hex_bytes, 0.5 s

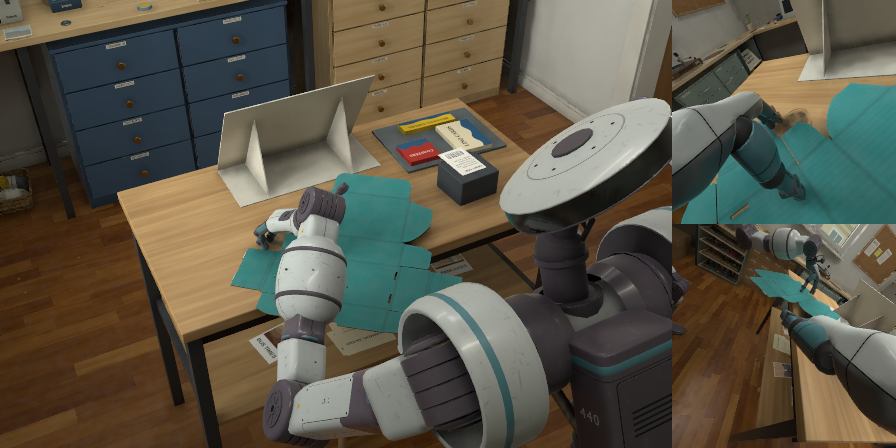R 576 1173 1551, -8 100 -2, -98 -9 -19, 33, tips 73 128 92, 37 174 124, 6 190 126. L -133 1220 1452, 7 98 21, 89 3 -45, 119, tips 23 10 152, 30 -130 154, 6 -130 154. Base. Camera 2101, -2 62 78, 100 2 0

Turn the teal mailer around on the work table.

800800800800800800B738008008008008008008008008006EB80E7B595C9143E11F37ED803801800800800800800800800800800
